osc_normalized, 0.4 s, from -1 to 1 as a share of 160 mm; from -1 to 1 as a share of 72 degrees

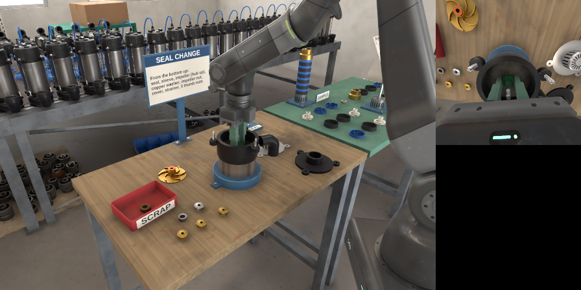R 460 -276 115, 0 0 -100, -46 -89 0, 26. Camera 400 492 534, 13 -86 -49, -99 -15 -1

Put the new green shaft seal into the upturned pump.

[0.000, 0.000, 0.000, 0.000, 0.000, 0.000, 0.26]
